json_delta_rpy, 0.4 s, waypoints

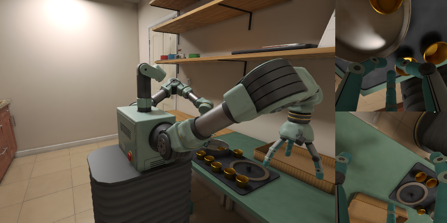R 368 -452 235, 0 0 -100, 0 100 0, 142, tips 0 -82 147, 71 41 147, -71 41 147. L 448 57 86, 1 0 -100, 1 -100 0, 19, tips 0 17 147, 15 -9 147, -15 -9 147. Base. Camera -269 -699 546, 49 84 -24, 86 -51 1

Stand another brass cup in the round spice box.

{"right": {"position": {"x": 0.0, "y": -0.1, "z": 0.0}, "rotation": {"roll": -0.1, "pitch": -0.1, "yaw": 0.0}}, "left": {"position": {"x": -42.9, "y": 9.5, "z": -22.7}, "rotation": {"roll": -0.1, "pitch": 0.5, "yaw": -0.1}, "thumb": {"thumb_x": 0.0, "thumb_y": 0.1, "thumb_z": 0.0}, "index": {"index_x": 0.1, "index_y": -0.2, "index_z": 0.0}, "middle": {"middle_x": 0.3, "middle_y": -0.4, "middle_z": 0.0}}, "base": {"forward": -0.2, "left": 0.1, "turn_left": 0.0}}
